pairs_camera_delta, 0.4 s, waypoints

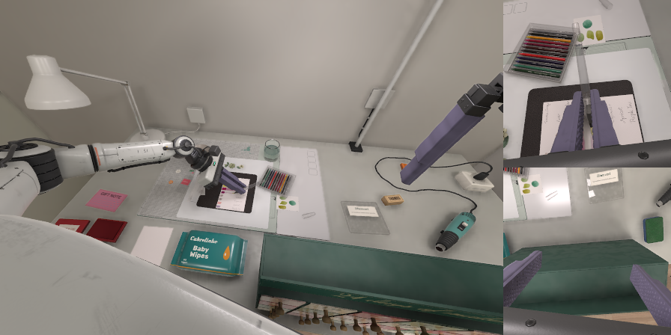R 302 28 259, 0 66 75, 93 27 -24, 128. L -37 78 680, 66 54 52, -9 75 -65, 11. Base. Head 21 49. Camera 612, 0 -66 -75

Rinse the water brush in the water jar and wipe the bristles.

L: position x=+7 y=-5 z=-6 rotation rx=+0.1 ry=+0.0 rz=-0.1 grip=-2 | base forward=+0 left=+0 turn_left=+0.0 | head pan=-0.1 tilt=+0.0
